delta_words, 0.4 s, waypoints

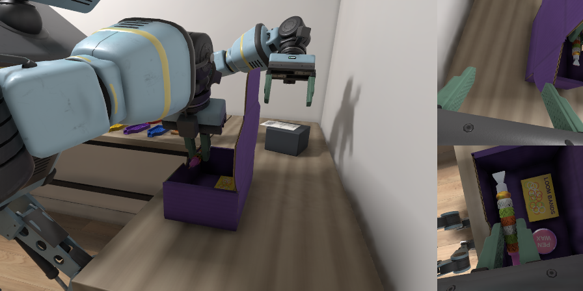R -33 197 526, 9 92 38, 97 0 -24, 18. L 171 101 664, -16 74 -66, -97 0 24, 88. Base. Camera 1096, 1 32 95, 100 -4 0

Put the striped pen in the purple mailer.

R right 2 down 65 near 1 tipaway 0 close 4 L up 1 tipaway 0 B500500500
